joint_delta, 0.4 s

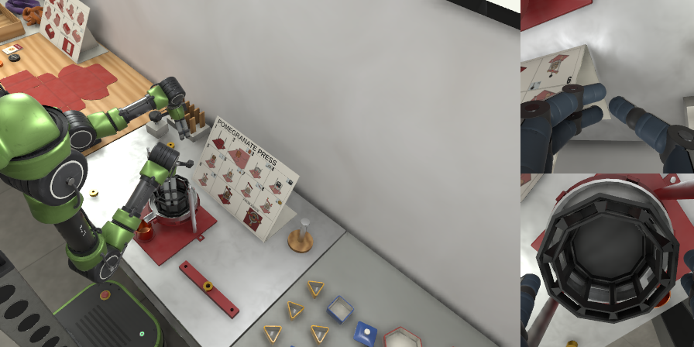R joints -14 -4 117 23 -79 146, 462 -85 178, 1 1 -100, -64 -76 -1, 126, tips 0 -72 146, 12 75 146, -12 75 146. L joints -14 32 68 -23 -89 -101, 669 81 172, -1 -28 -96, 42 87 -26, 3, tips 0 10 143, 12 -10 145, -12 -11 145. Torso joints 736. Base. Camera -66 -857 1291, 53 39 -75, 65 -76 6

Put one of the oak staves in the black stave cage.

R605493630465429543480t500512499i500486501m500485501 L460521393351553821511t500506502i500495502m500495502
